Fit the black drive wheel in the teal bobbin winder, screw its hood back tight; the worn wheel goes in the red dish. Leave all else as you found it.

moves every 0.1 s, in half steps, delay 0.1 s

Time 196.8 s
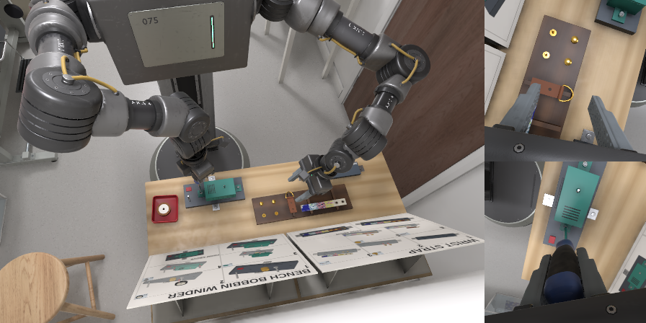C564 R480711341500600500546500411029e438602319 L554730339460591488474500596060e615654397

R500504500500630500500
R500504500500630500500
R500504500500630500500e494518492
R500504500500628500500
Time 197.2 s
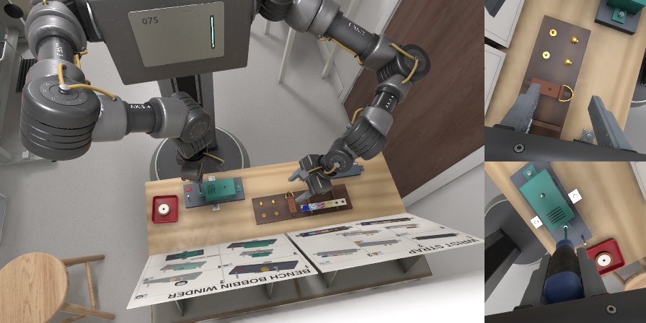C564 R480711341500600500463500407029e436605318 L554730339460591488474501596060e615654397

R500504500500628500500
R500504500500628500500e495516494
R499504498500630500500
R500504500500630500500
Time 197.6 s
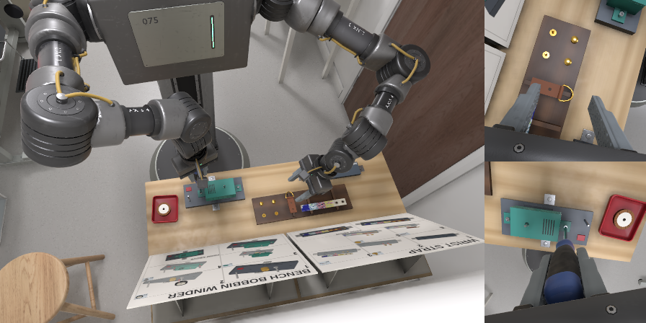C564 R480711341500600500406500467029e435608317 L554730339460591488474501596060e615654397

R500504500500630500500e494518492
R499504498500628500500
R499504498502628499500
R499504498500630500500e495520494
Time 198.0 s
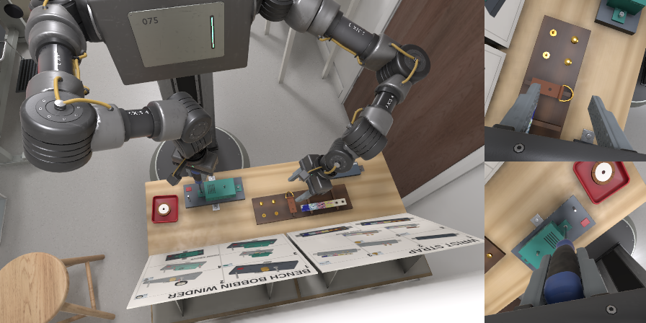C564 R480711341500600500413500550029e434611315 L554730339460591488474501596060e615654397

R499504498500630500500
R499504498500628500500e496514495
R500504500500612500500
R498504501500588500500
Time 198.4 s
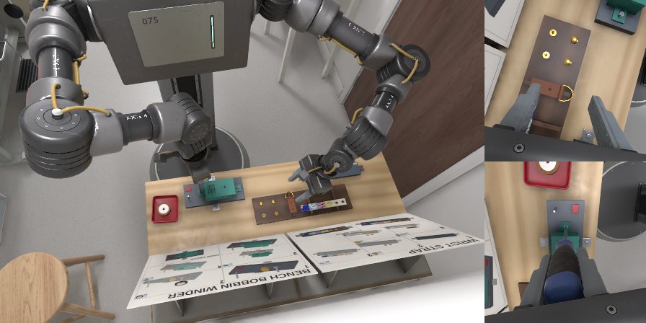C564 R480711341500600500479500598029e433614314 L554730339460591488474500596060e615654397

R498504501500552500500
hold
hold
hold
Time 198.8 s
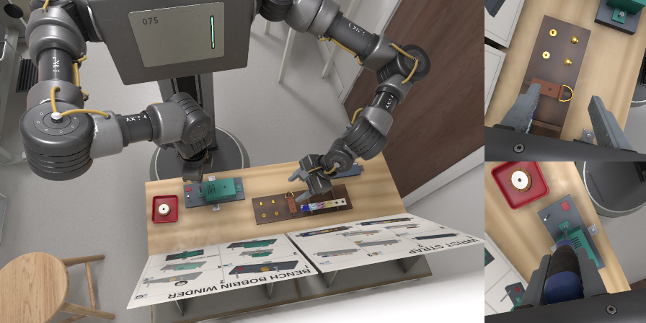C564 R480711341500600500510500599029e433615314 L554730339460591488474501596060e615654397

R500496500
R500488500500496500500
R500486500500474500500
R500492500500442500500e502484504
R500498500500410500500e504484505
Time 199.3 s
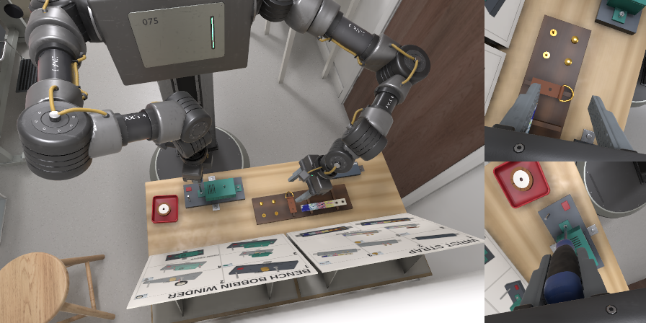C564 R480709341500600500499500600029e433613314 L554730339460591489474500596060e615654397

R500500500500386500500
R501500502500376500500
R499500503500372500500e505484506
R499498503500374500500
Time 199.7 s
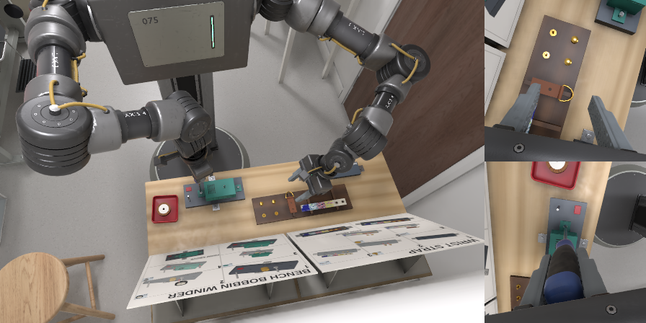C564 R480710341500600500431500573029e434610315 L554730339460591489474500596060e615654397

R498498501500372500500
R500498500500374500500e505484506
R500500500500372500500
R498500501500372500500
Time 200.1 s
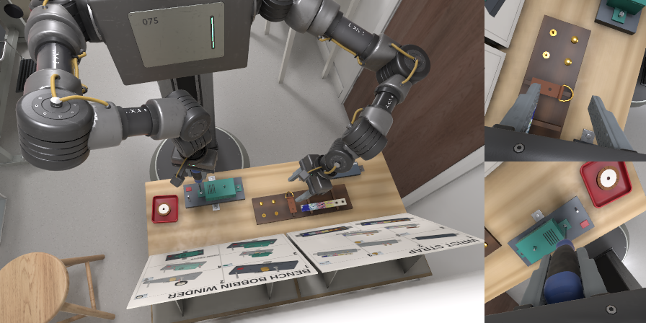C564 R480709341500600500400500496029e435607317 L554730339460591488474500596060e615654397

R498500501500372500500e505484506
R498498501500372500500
R498498501500372500500
R498500501500374500500
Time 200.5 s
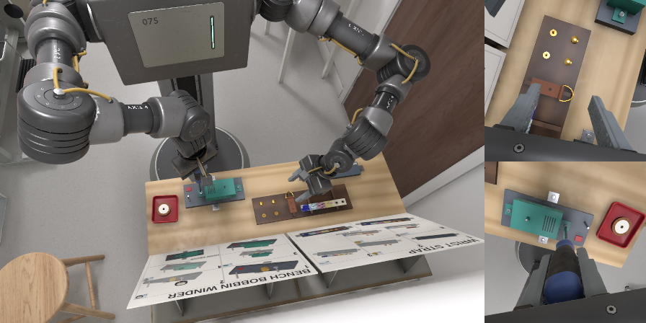C564 R480709341500600500438500422029e436604318 L554730339460591488474500596060e615654397

R500500500500374500500e509482509
R499500498500374500500
R499498498500372500500
R497498499500372500500
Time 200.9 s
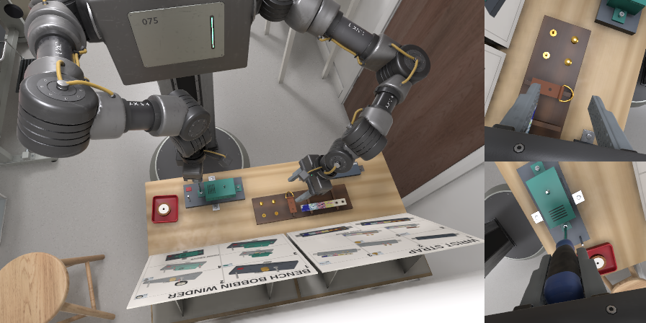C564 R480709341500600500518500402029e437601319 L554730339459591489474500596060e615654397

R497498499500372500500e507482510
R499500498500372500500
R500500500500376500500
R502498499500392500500
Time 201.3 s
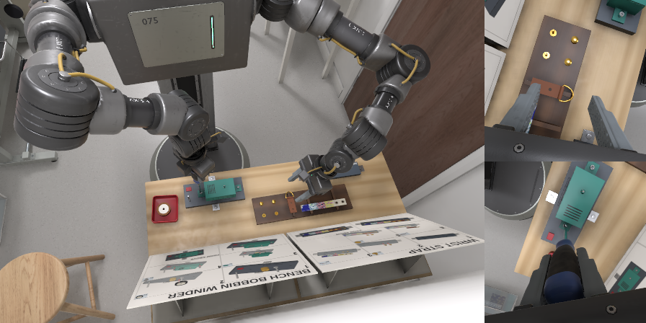C564 R479709341500600500591500459029e438599321 L554730339460591488474500596060e615654397

R500500500500414500500
R499508498501450502500
R498516501501484502500e509508500
R500512500500524500500e506510499
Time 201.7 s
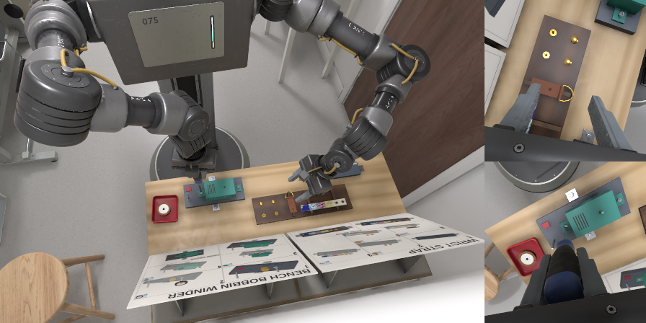C564 R479710341500600500600500497029e439599321 L554730339460591488474500596060e615654397

R498506501500558500500e501508497
R498504501500592500500
R498504501500614500500
R498504501500626500500
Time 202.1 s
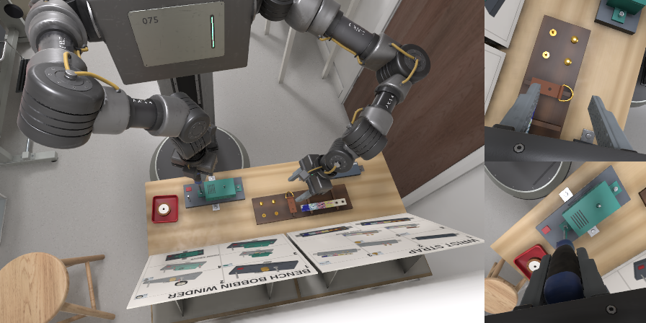C564 R480711341500600500590500456029e438601320 L554730339460591488474501596060e615654397

R500504500500628500500e494518492
R500504500500630500500
R500504500500630500500
R500504500500630500500e494518492
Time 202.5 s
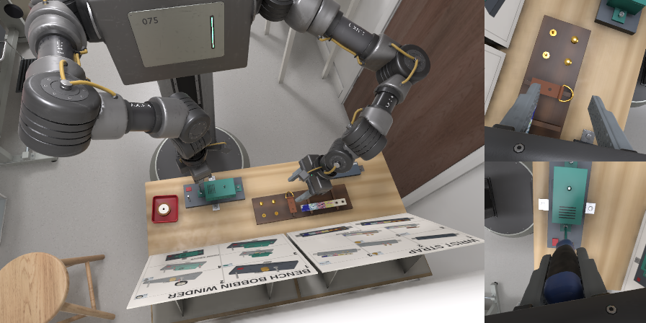C564 R480711341500600500526500404029e437604318 L554730339460591488474501596060e615654397

R500504500500630500500
R500504500500630500500
R500504500500630500500e497516495
R500504500500628500500
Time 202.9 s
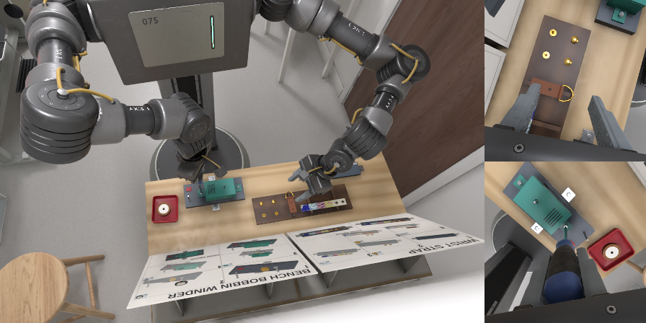C564 R480711341500600500444500417029e436607317 L554730339460591488474501596060e615654397

R500504500500630500500
R500504500500630500500
R500504500500632500500
R499504498500630500500e495516494
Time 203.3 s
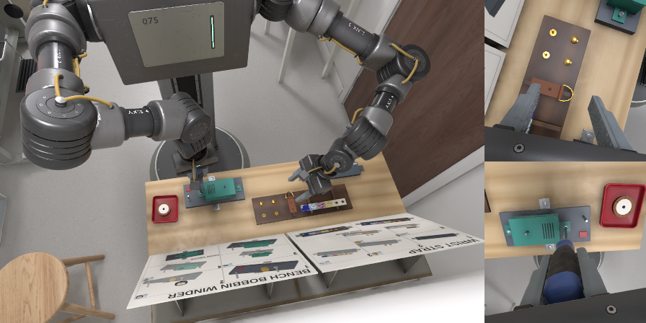C564 R480711341500600500401500488029e435610316 L554730339460591488474501596060e615654397

R499504498500630500500
R499504498500628500500
R499504498500630500500e498518496
R499504498500630500500
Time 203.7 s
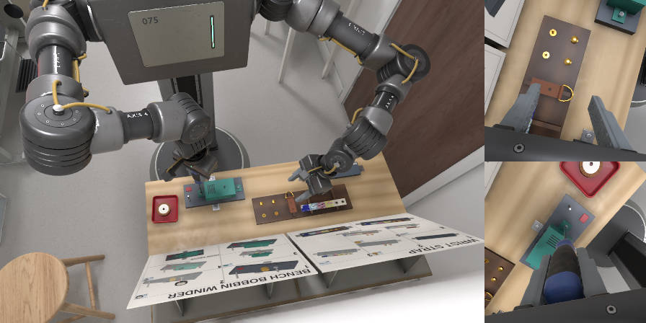C564 R480711341500600500426500567029e433613315 L554730339460591488474501596060e615654397

R499504498500626500500
R498504501500610500500
R497504499500588500500e499512498
R498504501500552500500
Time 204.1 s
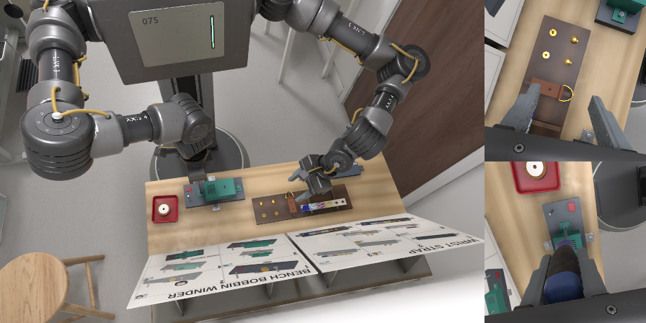C564 R480711341500600500495500600029e433615314 L554730339460591488474501596060e615654397

hold
hold
hold
R500496500
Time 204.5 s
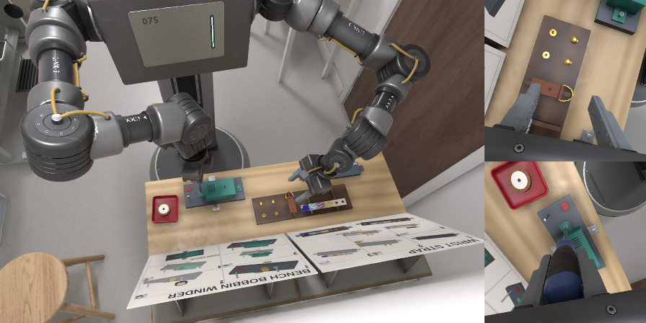C564 R480711341500600499510501599029e433615314 L554730339460591488474501596060e615654397

R500488500502496499500
R500486500500472500500
R498492501500442500500
R498498501500408500500
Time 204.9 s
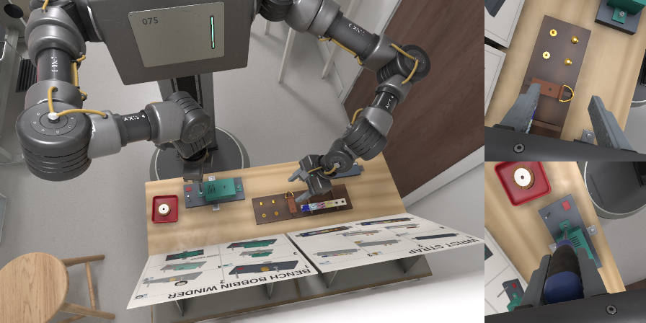C564 R480709341500600500492500600029e432614314 L554730339460591489474500596060e615654397

R500500500500388500500e505484506
R500500500500376500500
R501498502500374500500
R501498502500374500500e507484505
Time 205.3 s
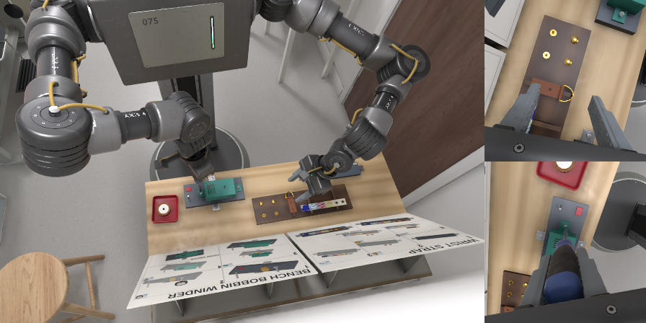C564 R480710341500600500424500565029e433611315 L554730339460591489474500596060e615654397

R501498502500372500500
R499500503500372500500
R498500501500374500500e505484506
R498500501499374498500
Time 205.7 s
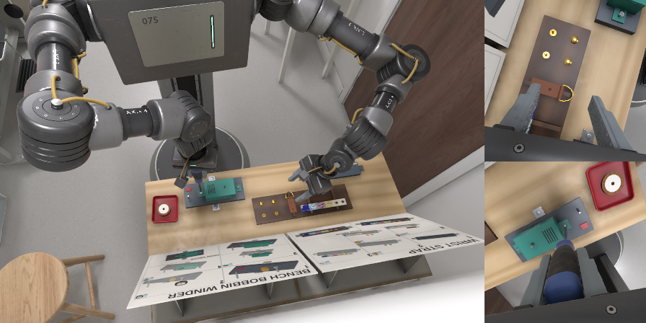C564 R480710342500600500401500485029e434608316 L554730339460591489474500596060e615654397

R497498499499372498500
R496500502500372500500
R498498501500372500500e506482508
R498500501500374500500
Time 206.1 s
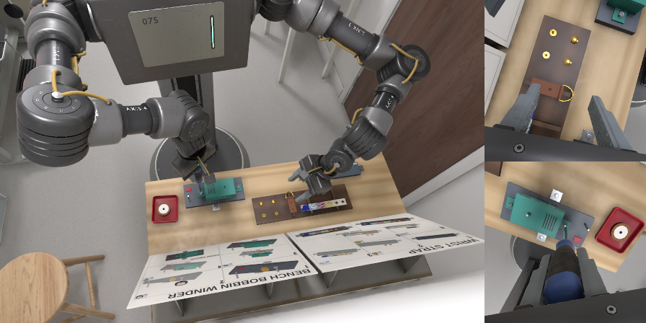C564 R480710342500600500447500415029e435606317 L554730339460591489474500596060e615654397

R499498498500372500500
R500500500500372500500e505484506
R499498498500372500500
R499500498500372500500
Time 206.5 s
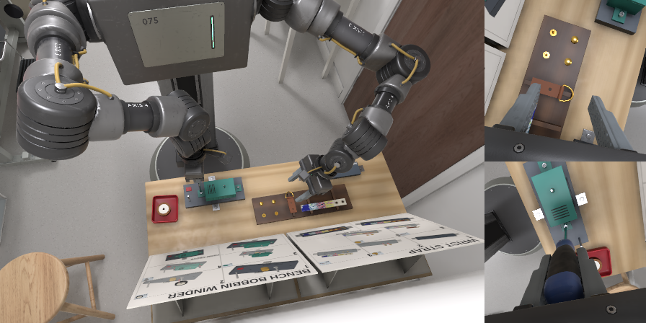C564 R480710341500600500529500404029e436602319 L554730339460591488474500596060e615654397

R499500498500372500500
R499500498500372500500e507482510
R499498498500376500500
R500498500500392500500
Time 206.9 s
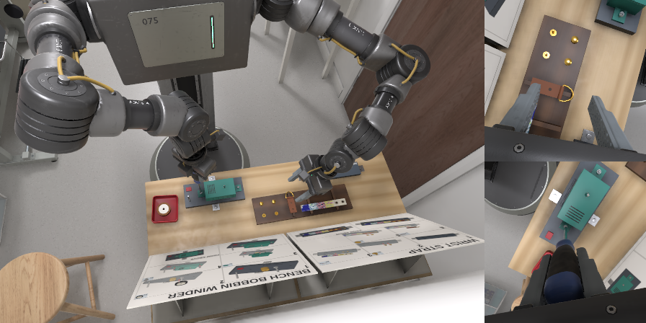C564 R479710341500600500595500468029e438599320 L554730339460591489474500596060e615654397

R500500500500414500500
R500508500500450500500
R500516500500484500500
R500514500500524500500
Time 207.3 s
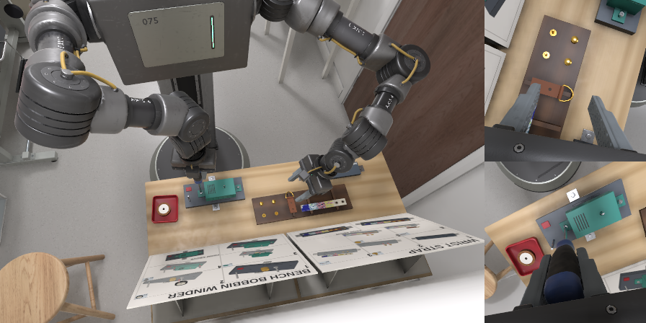C564 R480711341500600500600500497029e439600320 L554730339460591488474501596060e615654397

R498506501500558500500
R498504501500592500500e497510495
R498504501500614500500
R498504501500626500500
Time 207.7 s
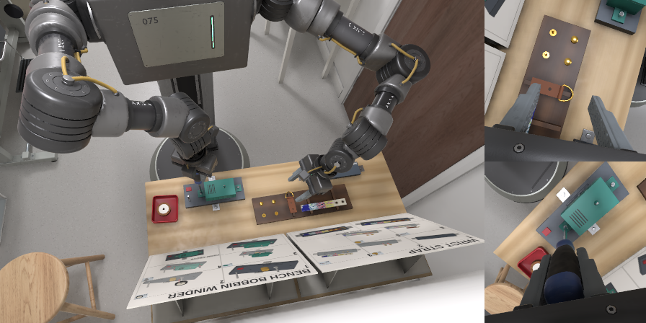C564 R480711341500600500579500439029e438601320 L554730339460591488474501596060e615654397

R498504501500630500500 L500500500
R500504500500630500500e494518492
R500504500500632500500
R500504500500630500500
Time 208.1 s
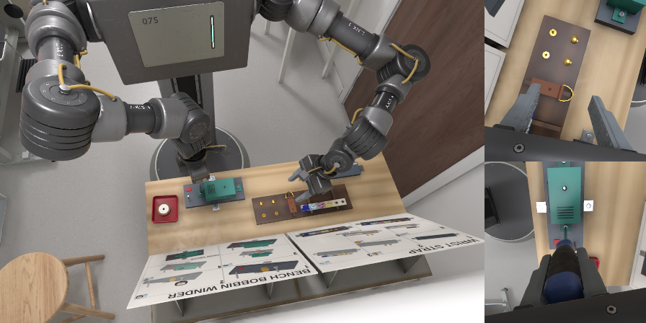C564 R480711341500600500516500401029e437605318 L554730339460591488474501596060e615654397

R500504500500630500500e494518492
R500504500500628500500
R500504500500628500500
R500504500500630500500e495518494
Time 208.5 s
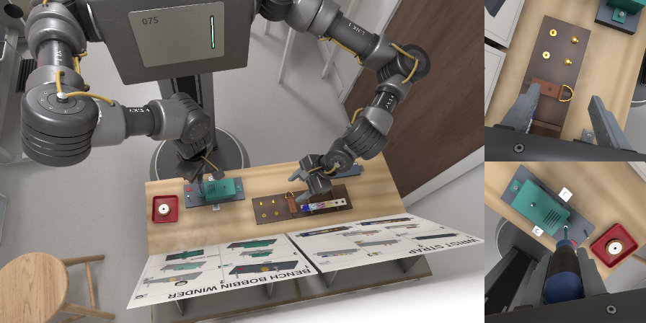C564 R480711341500600500436500423029e435608317 L554730339460591488474501596060e615654397

R500504500500630500500
R500504500500632500500
R500504500500630500500e497518495
R499504498500630500500
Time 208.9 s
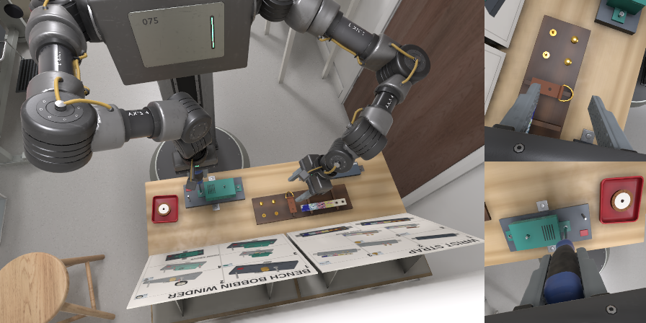C564 R480711342500600500400500498029e434611316 L554730339460591488474501596060e615654397

R499504498500630500500
R499504498500630500500e495518494
R499504498502630499500
R499504498500628500500
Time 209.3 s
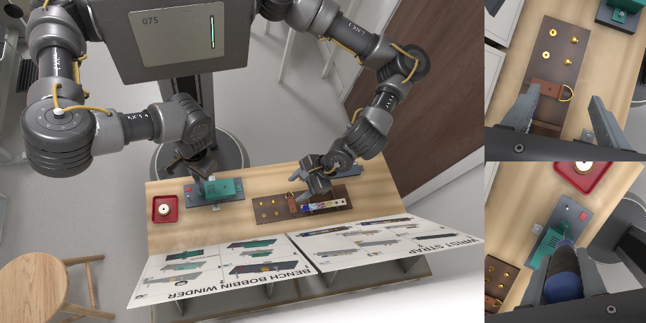C564 R480711341500600500433500575029e433614314 L554730339459591488474501596060e615654397

R499504498500626500500e496518495
R497504499500612500500
R497504499500590500500
R498504501500552500500
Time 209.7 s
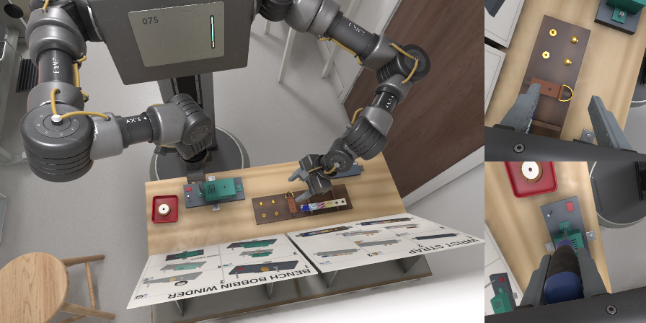C564 R480711341500600500501500600029e432616314 L554730339460591488474501596060e615654397

R500504500500524500500
hold
hold
hold
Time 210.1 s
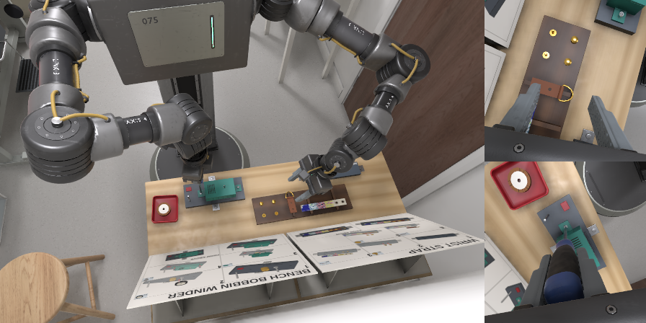C564 R480711341500600500511500599029e433617314 L554730339460591488474501596060e615654397

R497496499
R497488499500496500500
R500486500500472500500
R501492502500442500500e502482504
R502498504500408500500e504484505
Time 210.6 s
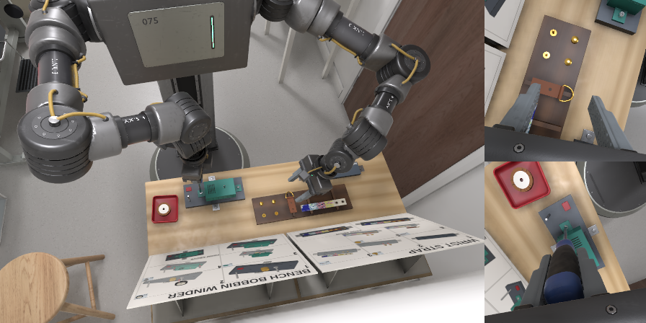C564 R480710341500600500499500600029e432615314 L554730339460591489474500596060e615654397

R500500500500386500500
R500498500500376500500
R500498500500374500500e504484505
R499500503500374500500
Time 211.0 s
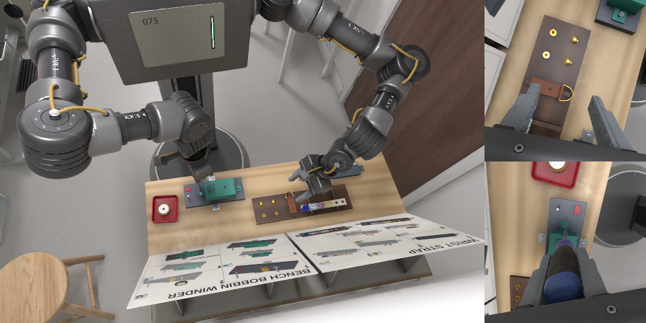C564 R480710341500600500431500573029e433612315 L554730339460591489474500596060e615654397

R499500503500372500500
R499500503500372500500e508484507
R500498500500372500500
R498500501500372500500
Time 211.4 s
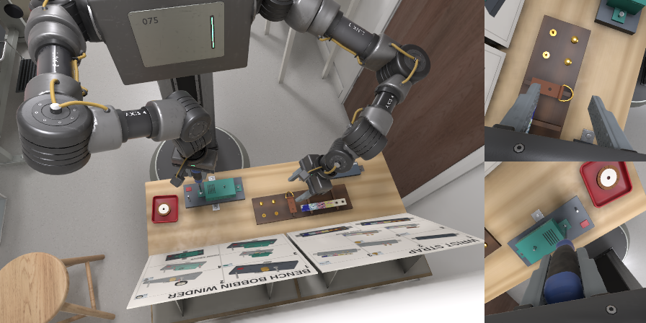C564 R480710342500600500400500496029e434609316 L554730339460591489474500596060e615654397

R498498501500374500500
R497498499500372500500e503482505
R497498499500372500500
R498500501500372500500
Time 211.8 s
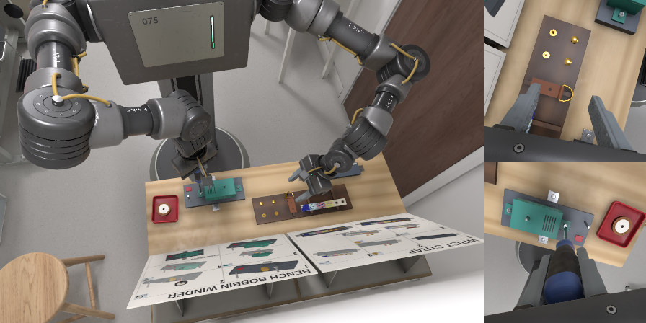C564 R480710341500600500438500422029e435606317 L554730339460591489474500596060e615654397

R498500501500374500500e505482506
R497500499500372500500
R499498498500372500500
R499500498500372500500
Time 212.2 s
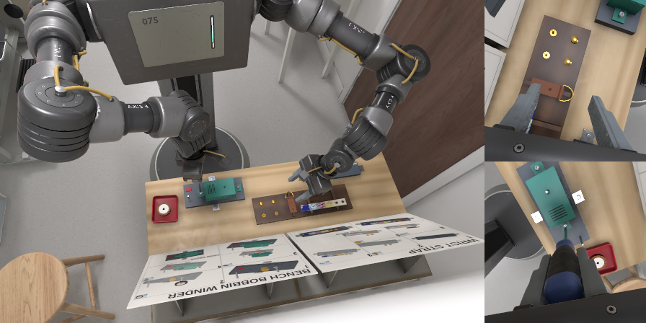C564 R479710341500600500519500402029e436603318 L554730339460591488474500596060e615654397

R499498498500374500500e507482510
R500500500500372500500
R500498500500376500500
R502498499500392500500
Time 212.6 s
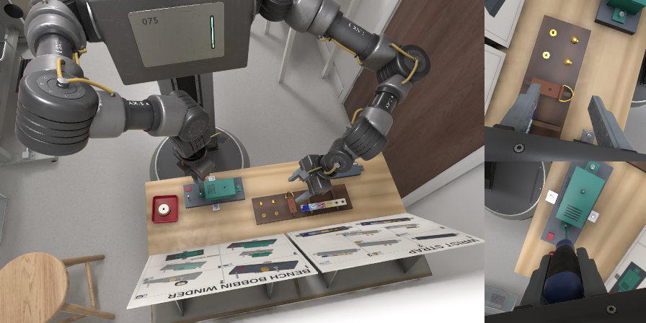C564 R479710341500600500586500449029e437601320 L554730339460591489474500596060e615654397

R499500498500414500500e505488506
R499510498500448500500
R500516500500482500500
R501514502500524500500
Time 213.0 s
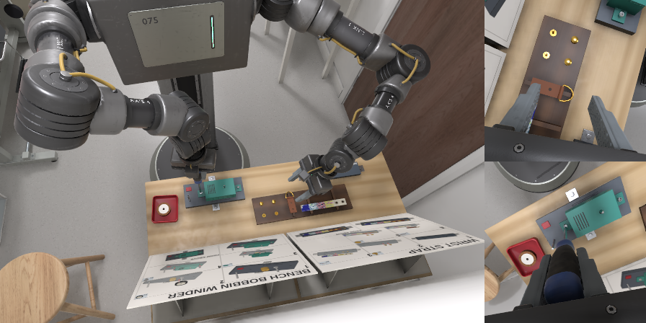C564 R479711341500600500600500497029e438600320 L554730339460591488474501596060e615654397

R498506501500558500500
R498504501500592500500
R498504501502614499500
R498504501502626499500e495518494
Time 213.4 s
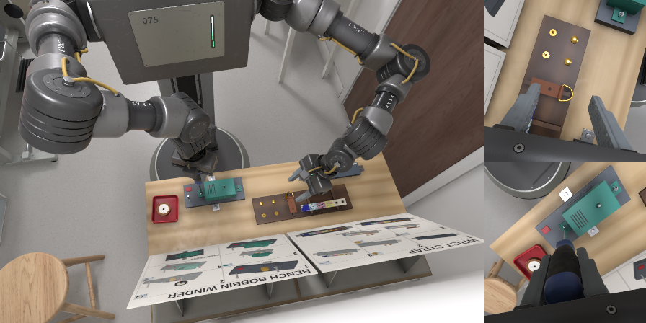C564 R480711341500600499590500456029e437603319 L554730339460591488474501596060e615654397

R498504501500628500500
R501504502500630500500
R501504502500630500500
R500504500502630499500e495518494
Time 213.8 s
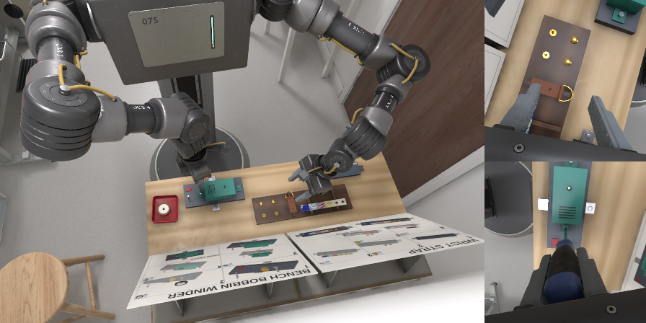C564 R480711341500600499527500404029e436606318 L554730339460591488474501596060e615654397

R500504500502630499500
R500504500500630500500
R500504500500628500500
R500504500500630500500e495518494
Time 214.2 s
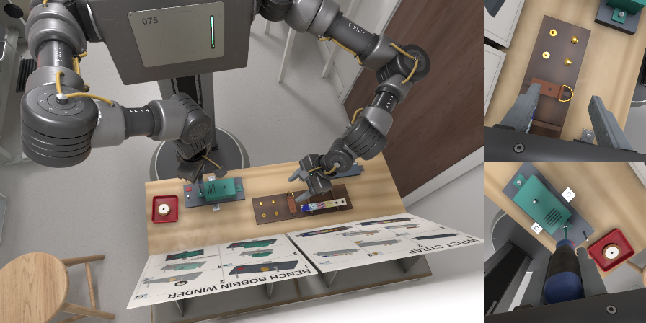C564 R480711342500600500444500417029e435609316 L554730339460591488474501596060e615654397

R500504500500630500500
R500504500500630500500
R499504498500630500500
R499504498500630500500e495516494
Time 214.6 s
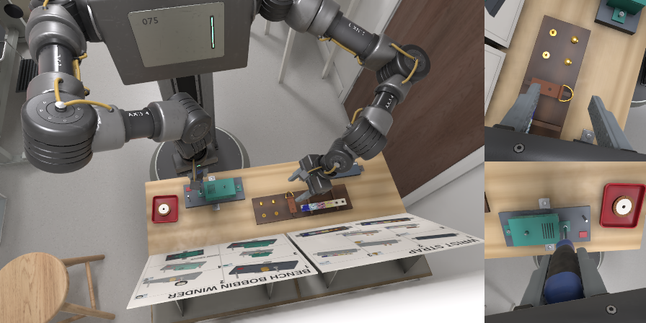C564 R480711342500600500401500488029e434612315 L554730339460591488474501596060e615654397

R499504498500628500500
R499504498500628500500
R499504498500630500500
R499504498500630500500e496518495
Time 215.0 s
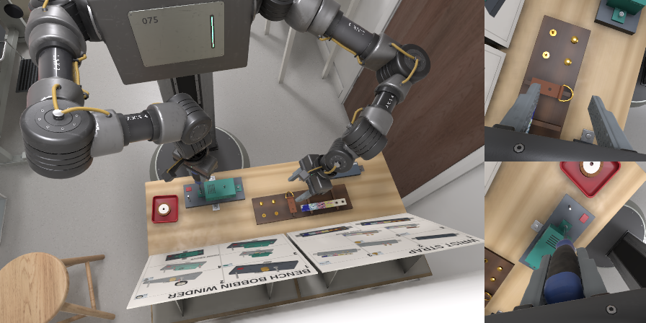C564 R480711341500600500426500567029e433615314 L554730339460591488474501596060e615654397

R499504498500628500500
R497504499500610500500
R497504499500588500500e496510497
R497504499500552500500
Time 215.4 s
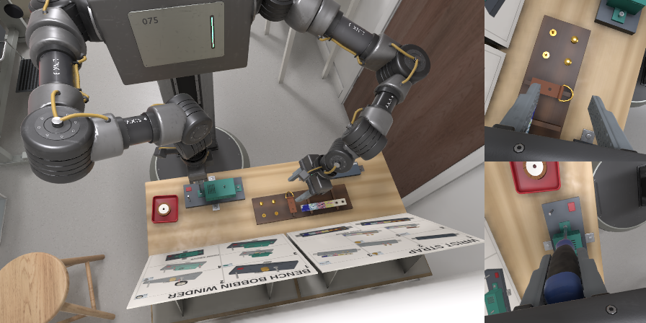C564 R480712341500600500494500600029e432617313 L554730339460591488474501596060e615654397

R500504500500524500500
hold
hold
R499496498
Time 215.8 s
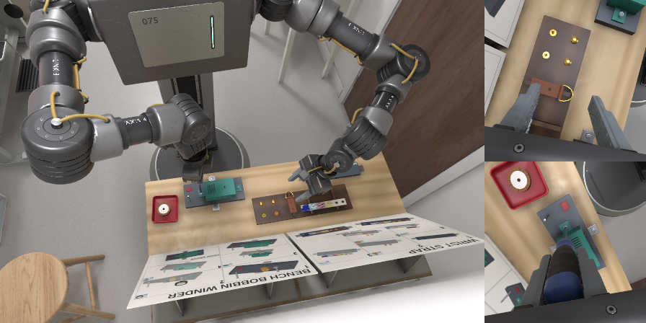C564 R480712341500600499511501599029e432617314 L554730339460591488474501596060e615654397

R497488499500496500500
R500486500500472500500
R501492502500442500500
R501498502501410502500
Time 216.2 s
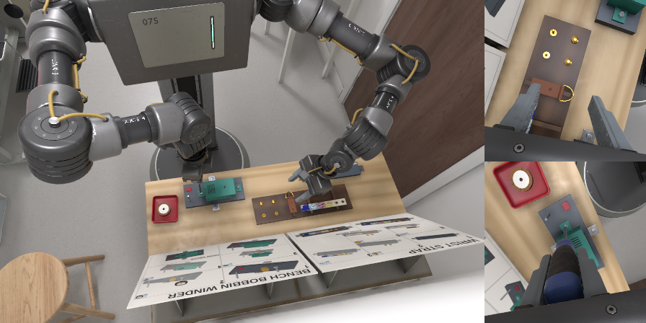C564 R480710341500600500499500600029e432616314 L554730339460591489474500596060e615654397

R499500503501388502500e504484503
R500498500500376500500
R498498501500374500500
R499498503500372500500e504484505
